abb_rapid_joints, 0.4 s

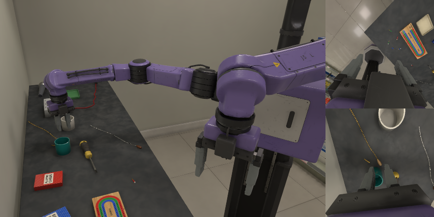R joints 106 99 71 56 -57 -105 -74, 281 -783 89, -1 1 -100, -90 43 1, 29. L joints 144 -9 41 66 12 -97 71, 513 -34 317, 0 0 -100, 0 -100 0, 94. Torso joints 740. Base. Camera 954 51 683, -79 -42 -45, -48 88 4
T_ROB_R: MoveAbsJ [105.5,98.6,71.2,55.7,-57.2,-104.7,-74.0], vmax, fine, tool0;
T_ROB_R: g_MoveTo 29.0;
T_ROB_L: MoveAbsJ [143.7,-9.1,40.7,65.6,12.5,-97.1,70.9], vmax, fine, tool0;
T_ROB_L: g_MoveTo 94.0;
Set_torso [740.2];
Set_base [0.0,0.0,0.0];

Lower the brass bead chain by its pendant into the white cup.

T_ROB_R: MoveAbsJ [105.2,98.6,69.3,55.9,-57.6,-101.6,-78.9], vmax, fine, tool0;
T_ROB_L: MoveAbsJ [143.6,-9.1,40.7,65.5,12.5,-97.2,70.9], vmax, fine, tool0;
Set_base [0.2,0.0,0.0];
